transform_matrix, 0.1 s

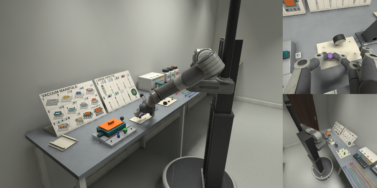R 468 99 856, 50 -44 -75, -66 -75 0, 12, tips 0 -18 174, 30 99 175, 0 17 178, -30 98 175. Base. Camera 171 1300 1467, 22 -91 -34, -97 -23 -1
matrix: 0.558 -0.665 0.497 0.468 -0.495 -0.747 -0.443 0.099 0.665 0.001 -0.747 0.856; gripper: 0.012; thumb: 0.000 -0.018 0.174; index: 0.030 0.099 0.175; middle: 0.000 0.017 0.178; ring: -0.030 0.098 0.175
base: 0.000 0.000 0.000

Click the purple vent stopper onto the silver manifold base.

matrix: 0.597 -0.597 0.536 0.471 -0.440 -0.802 -0.404 0.133 0.671 0.005 -0.741 0.868; gripper: 0.000; thumb: 0.000 0.014 0.157; index: 0.030 0.098 0.175; middle: 0.000 -0.033 0.143; ring: -0.030 0.095 0.176
